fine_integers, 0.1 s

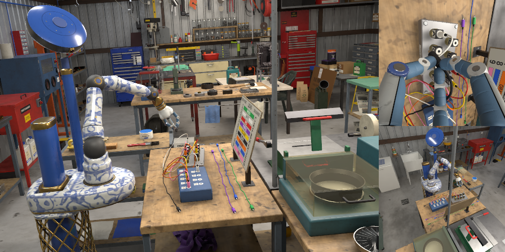R 465 359 1110, 48 17 -86, 79 -52 33, 7, tips 0 -19 147, 9 0 143, -8 0 142. Base. Camera 471 -1662 1685, 3 96 -27, 100 -6 -7
46499,35897,111006,25412,14805,7811,735,0,-1869,14677,853,7,14274,-781,-20,14218,0,0,0

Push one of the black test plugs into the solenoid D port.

50558,34117,113437,21868,16023,7065,805,0,-1789,14652,-868,-375,13205,867,-312,13196,-3,-1,2
